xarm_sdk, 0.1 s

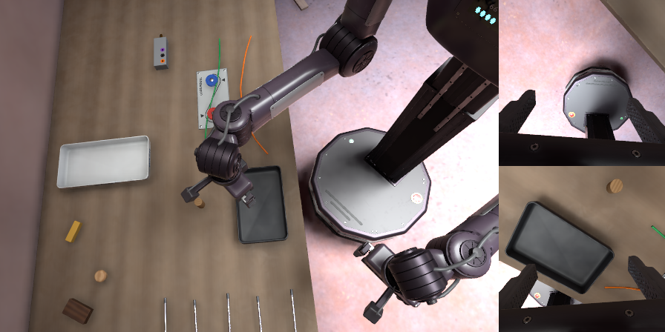R 515 -208 971, 0 0 -100, 0 -100 0, 110. L 417 157 971, 0 0 -100, 0 -100 0, 110. Base. Camera 575 12 1759, -15 -28 -95, -73 67 -9
right.set_servo_cartesian([515.4, -208.4, 971.1, 179.8, 0.2, 0.0])
right.set_gripper_position(850)
left.set_servo_cartesian([416.5, 157.3, 971.0, 179.8, 0.2, 0.0])
left.set_gripper_position(850)
base.move(0.0, 0.0, 0.0)

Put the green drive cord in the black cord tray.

right.set_servo_cartesian([514.2, -209.8, 971.6, 179.9, 0.1, 0.0])
left.set_servo_cartesian([415.3, 156.1, 971.8, 179.9, 0.1, 0.0])
base.move(1.1, 1.1, 0.1)
